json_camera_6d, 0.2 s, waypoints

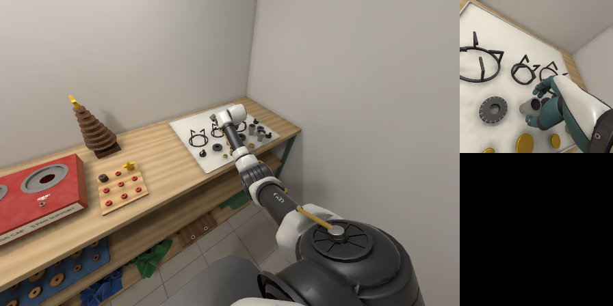R -4 -97 876, -4 71 70, -12 -70 71, 48, tips 15 15 125, 24 78 125, 6 78 125, -10 40 66, -22 39 60. Base. Head -36 41. Camera 611, 4 -71 -70
{"arm": {"position": [-0.004, -0.097, 0.876], "rotation": [-0.992, 0.057, -0.113, -0.121, -0.698, 0.705], "gripper": 0.048, "thumb": [0.015, 0.015, 0.125], "index": [0.024, 0.078, 0.125], "middle": [0.006, 0.078, 0.125], "ring": [-0.010, 0.040, 0.066], "little": [-0.022, 0.039, 0.060]}, "base": [0.000, 0.000, 0.000], "head": [-0.620, 0.723]}

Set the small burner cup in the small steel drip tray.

{"arm": {"position": [-0.004, -0.097, 0.876], "rotation": [-0.992, 0.057, -0.113, -0.120, -0.698, 0.706], "gripper": 0.038, "thumb": [0.015, 0.021, 0.125], "index": [0.024, 0.073, 0.125], "middle": [0.006, 0.073, 0.125], "ring": [-0.010, 0.040, 0.065], "little": [-0.021, 0.039, 0.060]}, "base": [0.000, 0.000, 0.000], "head": [-0.620, 0.723]}
